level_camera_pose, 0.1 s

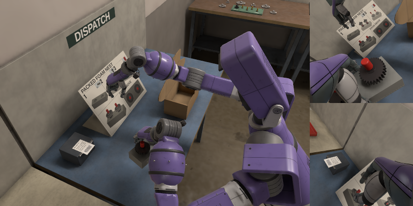R -176 712 843, 0 100 0, -100 0 -1, 16, tips 15 25 125, 15 69 125, 7 43 74, -10 40 66. L -21 792 612, 0 100 0, 73 0 -68, 70, tips 15 -4 124, 21 -88 125, 4 -89 125, -12 -89 122. Base. Camera 1840, 0 67 74, 100 0 0
R456678461500600500400500499016t500500500i500500500m500500500r500500500 L495698403500600500573500432070t500500500i500500500m500500500r500500500 B500500500

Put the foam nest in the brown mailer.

Rr500500499 L495697403500600500573500432054t501458492i500524497m500512498r500506500 B497484498
